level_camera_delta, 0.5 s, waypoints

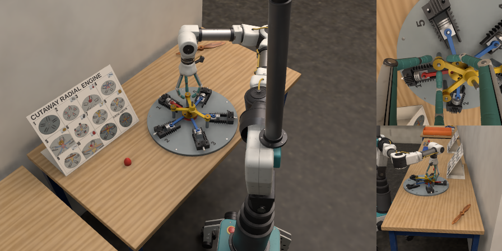R -8 1258 1284, 0 100 0, 16 0 -99, 37, tips 0 -24 199, 21 13 199, -21 12 199. Base. Camera 1346, 0 76 65, 100 1 0

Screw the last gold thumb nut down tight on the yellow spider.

R499500500501351500501t500499500i500500500m500500500 B500500500
